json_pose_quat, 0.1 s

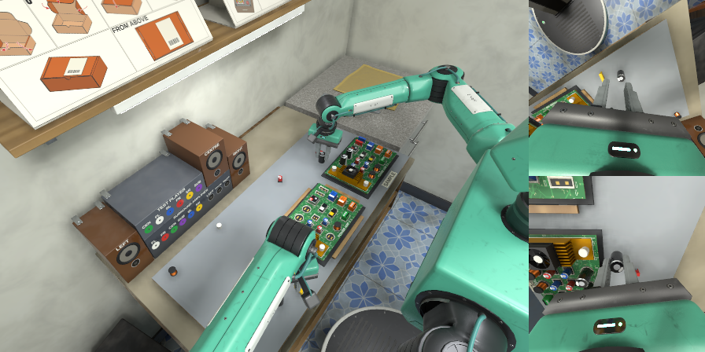R 580 -310 70, 0 0 -100, 98 19 0, 23. L 362 216 168, 0 0 -100, 66 75 0, 29. Base. Camera 199 467 867, 45 -52 -73, -78 -62 -4
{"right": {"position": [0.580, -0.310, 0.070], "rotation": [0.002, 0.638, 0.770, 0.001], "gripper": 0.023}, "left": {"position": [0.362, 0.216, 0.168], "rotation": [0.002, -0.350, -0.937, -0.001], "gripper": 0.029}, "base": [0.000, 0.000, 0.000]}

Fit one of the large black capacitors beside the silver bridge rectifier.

{"right": {"position": [0.568, -0.277, 0.105], "rotation": [0.002, 0.768, 0.641, 0.000], "gripper": 0.000}, "left": {"position": [0.362, 0.217, 0.168], "rotation": [0.001, -0.350, -0.937, 0.000]}}
